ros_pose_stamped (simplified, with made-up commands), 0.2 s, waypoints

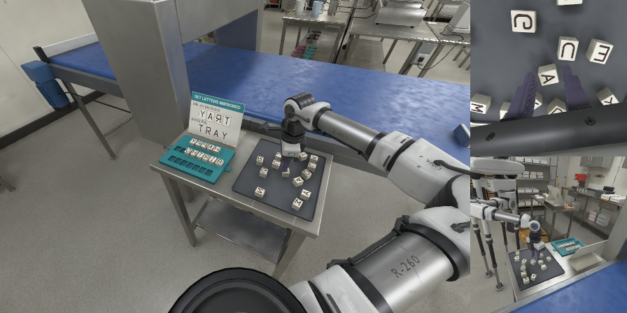R 710 -150 55, 1 0 -100, 100 -9 1, 33. Base. Head 2 46. Camera 251 2 559, 70 2 -72, 3 -100 0
pose: {position: {x: 0.7103, y: -0.1504, z: 0.0546}, orientation: {x: 0.739, y: 0.674, z: 0.006, w: 0.003}}
gripper: {position: 0.0328}
base: {forward: 0.0000, left: 0.0000, turn_left: 0.000}
head: {pan: 0.031, tilt: 0.799}

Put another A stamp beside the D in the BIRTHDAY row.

pose: {position: {x: 0.7068, y: -0.1665, z: 0.0486}, orientation: {x: 0.738, y: 0.675, z: 0.005, w: 0.003}}
base: {forward: 0.0001, left: 0.0001, turn_left: 0.000}
